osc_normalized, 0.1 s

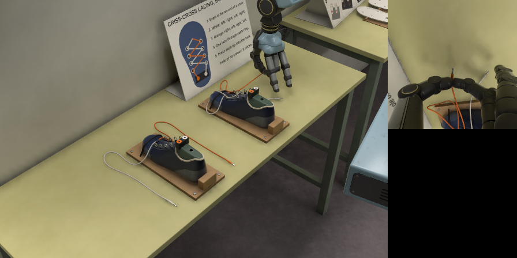R 666 -512 57, 2 3 -100, -91 42 -1, 0, tips 0 -11 158, 30 102 174, 0 8 160, -30 102 174. Base. Camera 60 969 1087, 41 -66 -63, -86 -52 -2

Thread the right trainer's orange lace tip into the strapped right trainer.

[0.045, -0.079, 0.074, 0.002, -0.023, -0.065, 1.00, 0.000, 0.012, -0.005, 0.000, -0.017, 0.009, 0.000, -0.019, -0.012, 0.000, 0.000, 0.000, 0.000, 0.000, 0.000]
